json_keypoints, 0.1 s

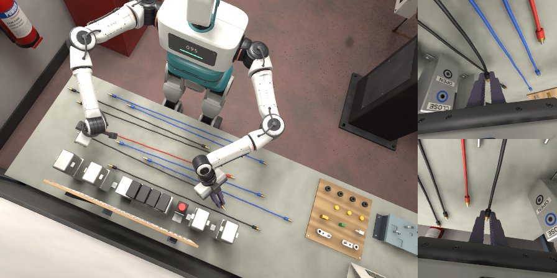R 577 -319 69, 2 -50 -87, 100 4 1, 12. L 617 351 58, 28 53 -80, -89 46 0, 12. Base. Camera 781 213 1241, -33 -1 -94, -37 92 12
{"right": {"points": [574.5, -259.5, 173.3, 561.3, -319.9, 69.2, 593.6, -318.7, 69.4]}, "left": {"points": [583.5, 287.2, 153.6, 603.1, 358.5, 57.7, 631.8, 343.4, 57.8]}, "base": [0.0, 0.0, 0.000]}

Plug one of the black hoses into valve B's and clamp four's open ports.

{"right": {"points": [557.4, -259.9, 223.8, 557.8, -319.8, 119.3, 577.5, -316.4, 119.4]}, "left": {"points": [570.4, 282.5, 194.6, 600.2, 349.0, 98.7, 617.2, 338.5, 98.8]}}
